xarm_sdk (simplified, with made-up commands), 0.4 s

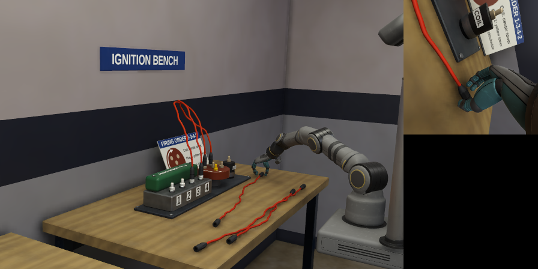R 610 -383 19, 9 -35 -93, 99 16 3, 32, tips 13 17 105, 18 61 105, 4 61 105. Base. Camera -188 1631 556, 48 -86 -16, -87 -50 3
arm.set_servo_cartesian([610.1, -383.1, 19.2, 178.1, 21.0, 98.4])
arm.set_gripper_position(335)
arm.move_thumb(12.6, 17.1, 104.6)
arm.move_index(17.8, 61.4, 105.2)
arm.move_middle(3.7, 61.5, 105.3)
base.move(0.0, 0.0, 0.0)

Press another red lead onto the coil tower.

arm.set_servo_cartesian([610.1, -383.7, 14.4, 178.0, 21.1, 98.4])
arm.set_gripper_position(188)
arm.move_thumb(12.7, 23.8, 104.6)
arm.move_index(17.8, 53.1, 105.3)
arm.move_middle(3.8, 53.2, 105.3)
base.move(0.0, 0.1, 0.0)
